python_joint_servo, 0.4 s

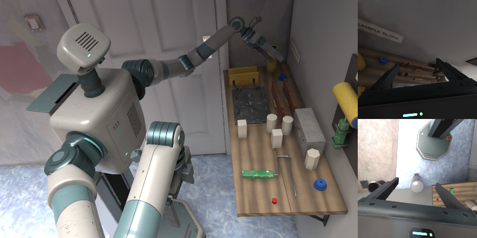R joints 102 48 -72 137 -65 102 -88, 389 -209 301, 0 0 -100, 0 100 0, 128. L joints 6 58 33 92 75 -80 22, 581 688 202, 75 -15 -65, 33 -76 56, 128. Torso joints 735. Base. Camera 616 -579 997, -33 66 -67, 94 30 -16
right.servo_j([1.784, 0.840, -1.263, 2.384, -1.127, 1.776, -1.528])
right.gripper.move(0.128)
left.servo_j([0.105, 1.013, 0.581, 1.611, 1.306, -1.393, 0.392])
left.gripper.move(0.128)
torso.move(0.735)
base.move(0.000, 0.000, 0.000)

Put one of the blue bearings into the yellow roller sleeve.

right.servo_j([1.782, 0.840, -1.264, 2.385, -1.129, 1.775, -1.528])
left.servo_j([0.021, 1.061, 0.560, 1.592, 1.419, -1.341, 0.405])
torso.move(0.736)
